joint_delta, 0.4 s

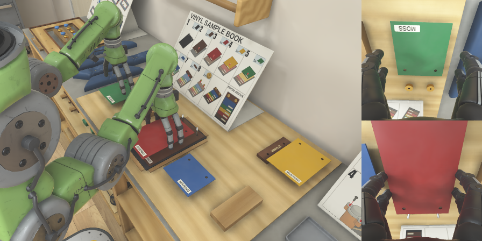R joints -30 -10 73 48 122 146 62, 457 24 848, 0 0 -100, 0 100 0, 114, tips 18 -65 148, 18 64 148, -18 64 148, -18 -65 148. L joints 21 -19 82 49 60 -148 -51, 463 347 858, 0 0 -100, -1 100 0, 126, tips 18 74 147, 18 -74 147, -18 -74 147, -18 73 147. Torso joints 643. Base. Camera 120 -510 1447, 45 60 -66, 81 -59 2

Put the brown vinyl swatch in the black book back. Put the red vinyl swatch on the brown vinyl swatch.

R507528482486506493499485t500526502i500463502m500462502r500539502 L500501499499500500500500t500500500i500500500m500500500r500500500 B500500500
